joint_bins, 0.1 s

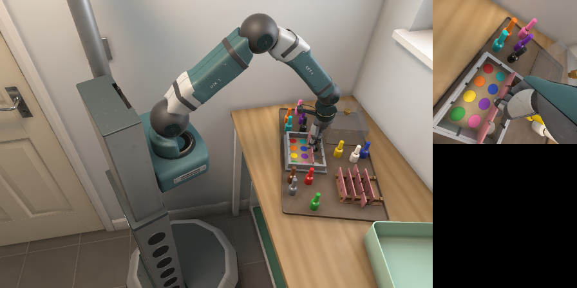R joints 17 43 96 35 -57, 546 -165 55, -38 -41 -83, 67 50 -56, 0, tips 36 53 117, 21 47 120, 5 40 64. Torso joints 668. Base. Camera -179 -677 908, 36 61 -71, 85 -52 -2

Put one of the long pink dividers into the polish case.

128 128 128 128 128 0 133 128 128 127 128 129 128 128 128 128 128 128 128
